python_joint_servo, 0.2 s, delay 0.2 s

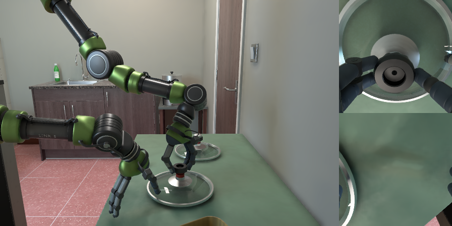R joints -21 -1 82 25 -48 140, 472 -31 31, 1 1 -100, -64 -77 -1, 126, tips 0 -77 145, 12 74 146, -12 74 146. L joints -8 31 48 31 -102 53, 581 99 81, 2 1 -100, -71 -70 -2, 41, tips 0 29 144, 12 -29 146, -12 -29 146. Torso joints 774. Base. Camera 685 -646 447, -17 96 -23, 98 18 -1
right.servo_j([-0.371, -0.009, 1.437, 0.443, -0.830, 2.435])
right.gripper.move(0.126)
right.move_thumb(0.000, -0.077, 0.145)
right.move_index(0.012, 0.074, 0.146)
right.move_middle(-0.012, 0.074, 0.146)
left.servo_j([-0.136, 0.534, 0.835, 0.538, -1.788, 0.917])
left.gripper.move(0.041)
left.move_thumb(0.000, 0.029, 0.144)
left.move_index(0.012, -0.029, 0.146)
left.move_middle(-0.012, -0.029, 0.146)
torso.move(0.774)
base.move(0.000, 0.000, 0.000)

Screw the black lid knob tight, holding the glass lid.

right.servo_j([-0.375, -0.002, 1.425, 0.429, -0.840, 2.447])
right.move_thumb(0.000, -0.073, 0.147)
left.servo_j([-0.249, 0.729, 0.480, -0.015, -1.902, -0.007])
left.gripper.move(0.026)
left.move_thumb(0.000, -0.001, 0.132)
left.move_index(0.012, -0.002, 0.137)
left.move_middle(-0.012, -0.004, 0.138)
